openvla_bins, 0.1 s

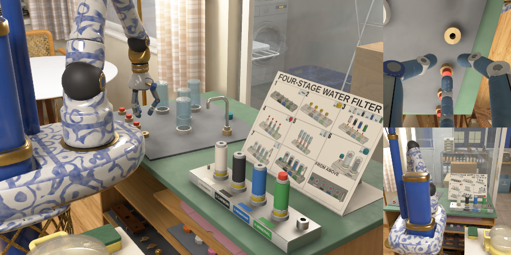R -175 -56 1618, 1 93 37, -100 3 -6, 33, tips 0 -25 146, 21 12 146, -21 12 146. Base. Camera 659, -1 -92 -38

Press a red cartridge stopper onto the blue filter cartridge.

122 126 138 128 121 125 59 128 128 128 128 128 128 128 128 128 128 128 128
